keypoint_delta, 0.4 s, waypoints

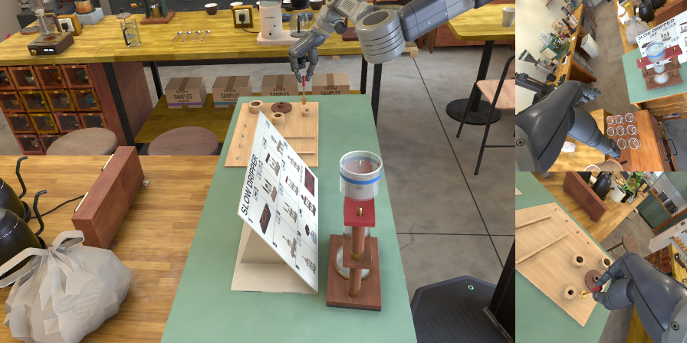R 92 566 1221, 0 100 0, -100 0 -10, 0, tips 14 35 125, 16 55 126, 6 44 66, -10 41 60, -21 40 54. L 382 264 395, 0 100 0, 97 0 24, 96, tips 15 12 123, 21 -106 124, 4 -106 125, -13 -107 122, -28 -104 102. Base. Camera 1613, -5 60 80, 100 8 0

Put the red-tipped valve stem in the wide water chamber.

R503439451505500500496500498t502508498i501493498m500500500r500501499l500500500 L500500500500500500500500500 B500500500
